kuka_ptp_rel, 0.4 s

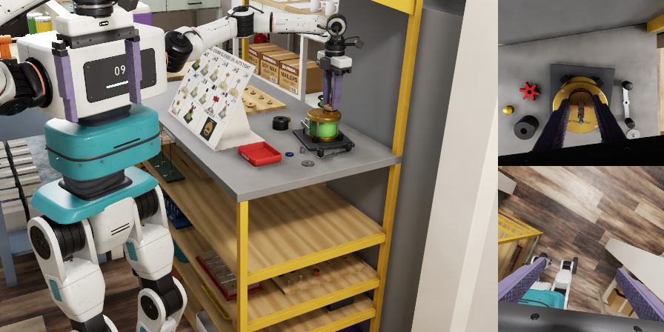R joints 130 42 -89 94 -56 115 -121, 385 -215 390, 0 0 -100, 0 -100 0, 128. L joints 53 101 -57 65 -83 89 -144, 264 730 129, 0 0 -100, 93 -35 0, 42. Torso joints 390. Base. Camera 1231 -768 727, -60 68 -43, 75 67 1

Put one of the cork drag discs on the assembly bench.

L: PTP_REL {A1 0.71, A2 -0.54, A3 6.08, A4 -1.07, A5 -3.27, A6 6.00, A7 -0.13}
L: GRIP(31.7)
